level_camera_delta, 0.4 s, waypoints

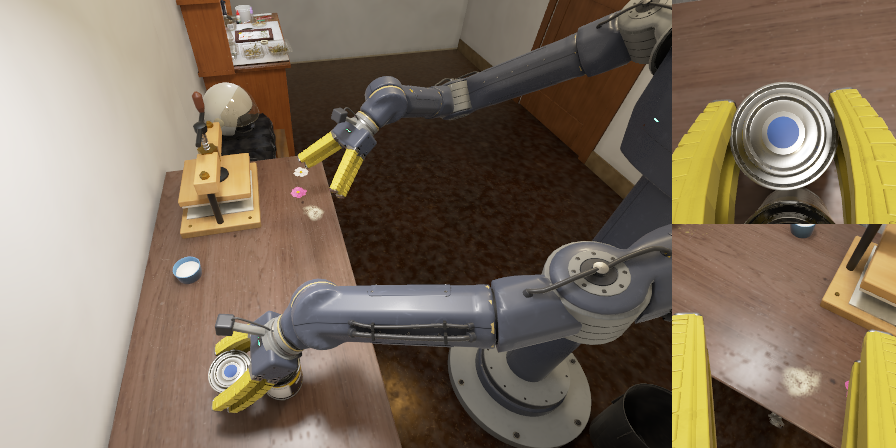R -48 538 661, -67 57 -47, -58 0 82, 110. L -197 631 237, -72 68 -14, -18 0 98, 71. Camera 684, -1 72 69, 100 1 0

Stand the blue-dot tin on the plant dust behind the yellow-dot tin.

R500500500500500500501 L501505498500500500489
